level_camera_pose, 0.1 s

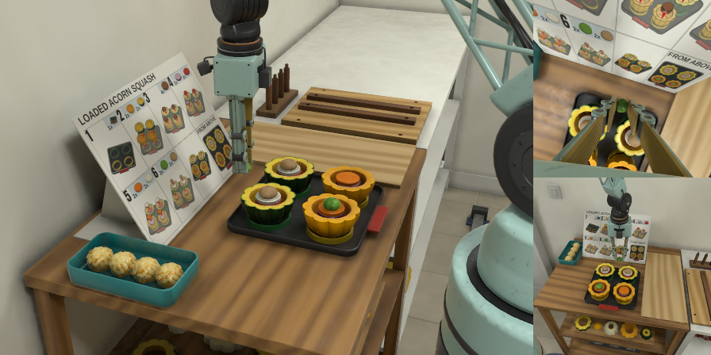R -54 614 1218, 0 100 1, 20 -1 98, 29. Base. Camera 713, 0 48 88, 100 0 0
R487654555500600501520499598029 B500500500

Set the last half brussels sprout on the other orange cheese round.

R497647554500600500520500598028
